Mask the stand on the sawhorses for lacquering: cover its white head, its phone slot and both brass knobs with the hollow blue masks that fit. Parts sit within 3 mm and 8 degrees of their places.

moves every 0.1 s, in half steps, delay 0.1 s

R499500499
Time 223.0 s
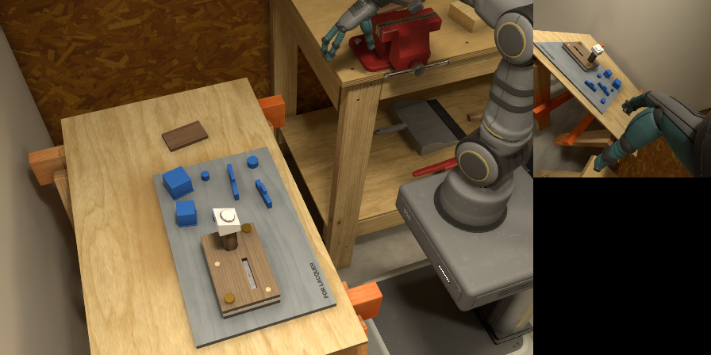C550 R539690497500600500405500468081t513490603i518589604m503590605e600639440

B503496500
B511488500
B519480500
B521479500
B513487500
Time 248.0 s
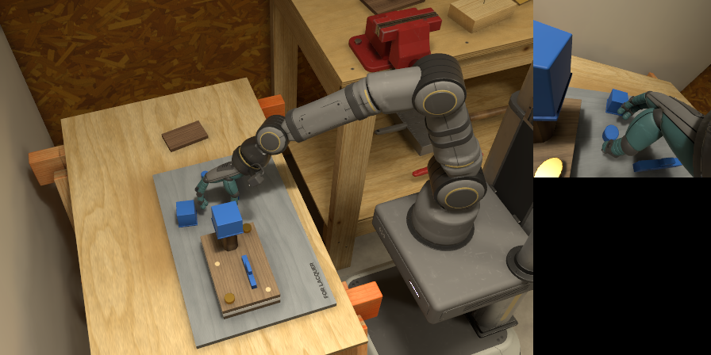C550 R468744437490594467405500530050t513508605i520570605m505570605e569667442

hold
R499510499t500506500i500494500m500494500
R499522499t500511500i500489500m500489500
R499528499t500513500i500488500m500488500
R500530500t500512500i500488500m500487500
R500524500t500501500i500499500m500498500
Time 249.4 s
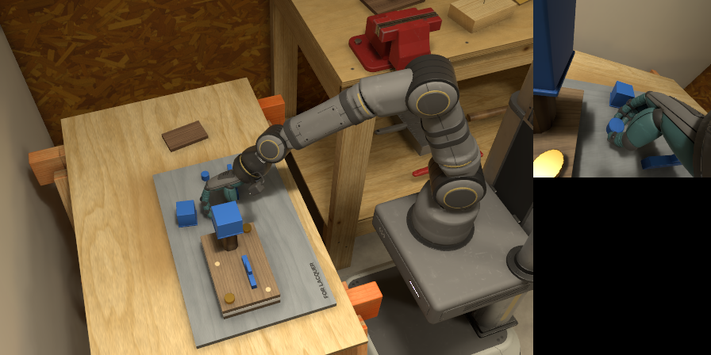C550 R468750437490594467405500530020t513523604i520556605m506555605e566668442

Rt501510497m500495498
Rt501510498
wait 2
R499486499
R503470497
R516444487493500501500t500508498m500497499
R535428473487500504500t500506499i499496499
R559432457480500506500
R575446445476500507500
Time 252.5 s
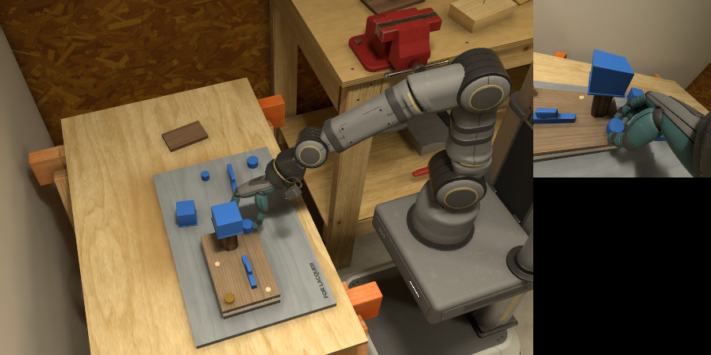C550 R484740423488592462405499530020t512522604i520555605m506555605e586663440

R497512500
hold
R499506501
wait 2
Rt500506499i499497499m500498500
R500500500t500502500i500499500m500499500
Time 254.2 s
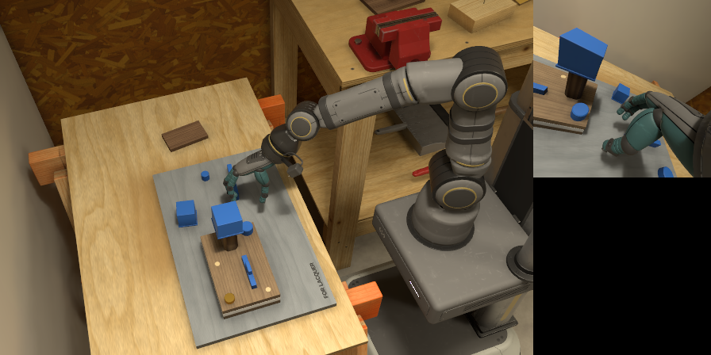C550 R485738440495597478401497510048t513509605i520570606m506570605e585663441

R503506619523458500500
R505508617524458501500
R505508617525460500500
R505512612523462500500
R503522585518470499500
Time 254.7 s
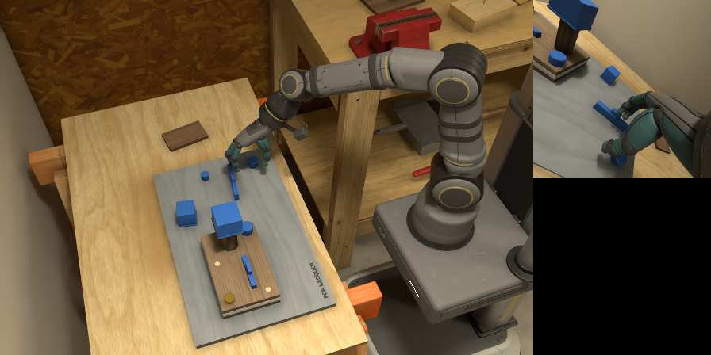C550 R486740465499600494402498481050t513508605i520571606m506571605e578665445

R503532554
R500526525506490500500
hold
R500506503
hold
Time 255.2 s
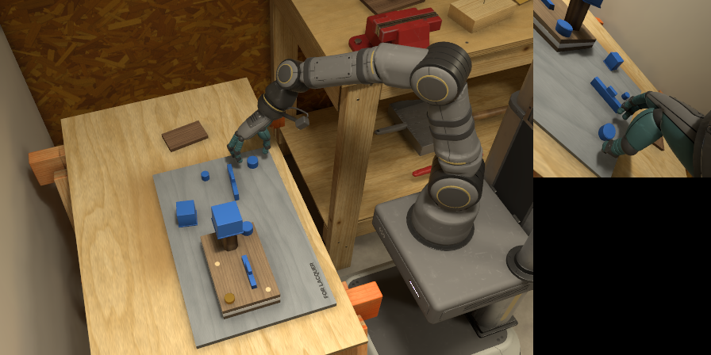C550 R486744474500600500405500469050t513508605i520571606m506571605e572667449

hold
hold
hold
R500510500t500503500i500497500m500497500
R500522500t500508500i500492500m500492500
R499528501t500512500i500488500m500488500
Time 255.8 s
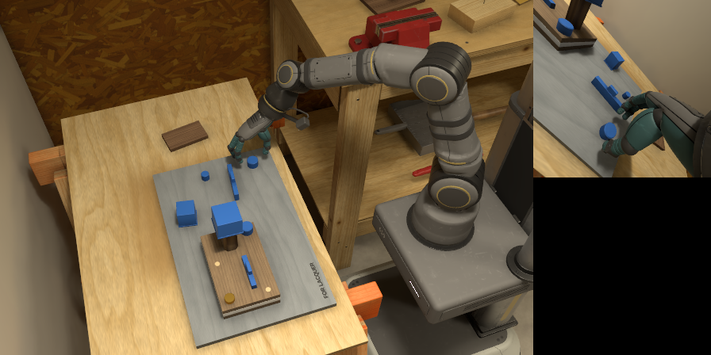C550 R486745474500600500405500469047t513509605i520569606m506569605e572667449

R499528501t500511500i500488500m500488500
R499522501t500511500i500489500m500489500
R499518499t500505500i500494500m500495500
Ri499496500
Rt500504498i499497499
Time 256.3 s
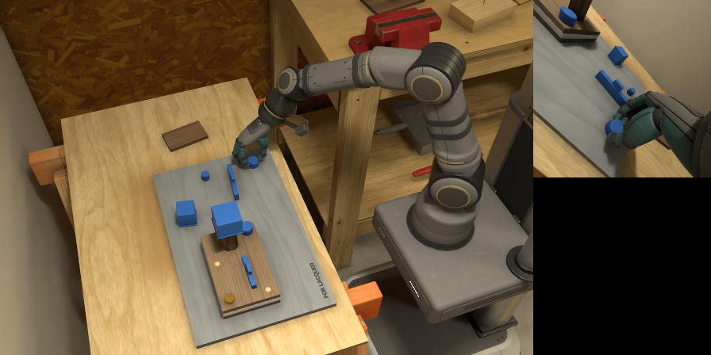C550 R486750475500600500405500469022t513521605i521555606m506555606e570667450

Rt501509497i499496498m499497498
R500502500t501512497i499495498m499496498
hold
Ri499494499m500496499
hold
Ri499493498
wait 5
R499502499
hold
hold
R500482494
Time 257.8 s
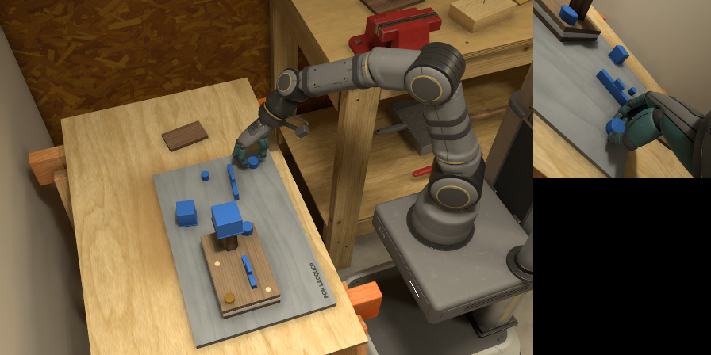C550 R486750474500600500405500469019t512523604i520555605m505554605e570667450

R506466483
R515458448499500499500
R527462411494500497500
R534468381493500496500
R535474368493500496500
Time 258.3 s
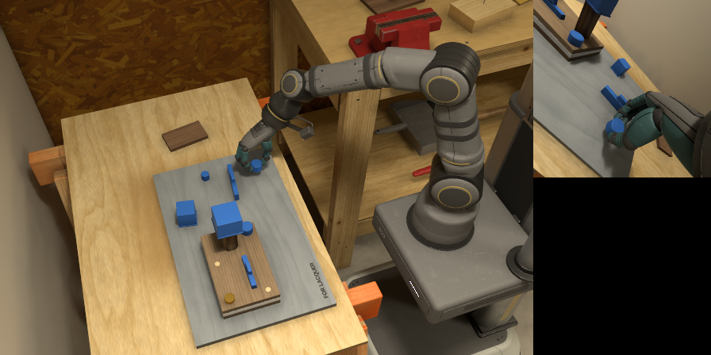C550 R489744465500600498405500470019t512522605i520555605m505554605e575665447

R534476364493500496500
R532476363492500497500
R528476361492500497500
R525476361492500497500
R519476359492500497500
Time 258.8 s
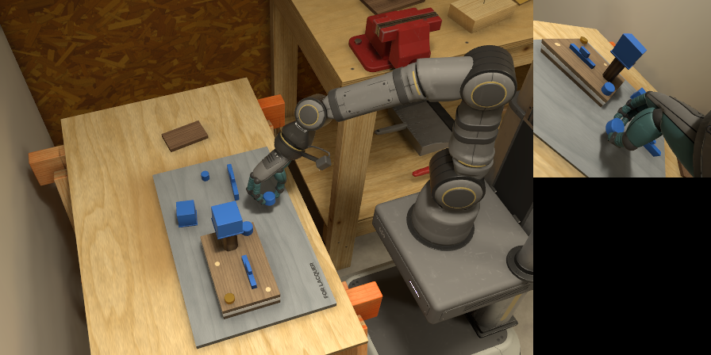C550 R496739437503600493405500470019t512522605i520555605m505554605e589663441

R512476360490500496500
R502476359490500496500
R488476361490500496500
R466476367492500497500
R440478376492500497500
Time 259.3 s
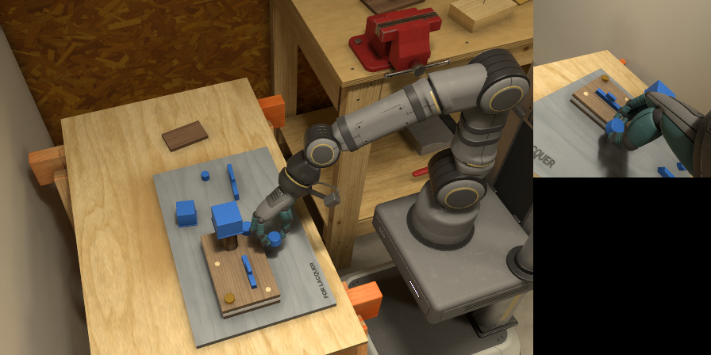C550 R497734408505599488405501470019t512522605i520555605m505554605e592663439

R415480390492500497500
R401486404492500497500
R404506421
R419528439494500500500e401534489
R446536463e432528495
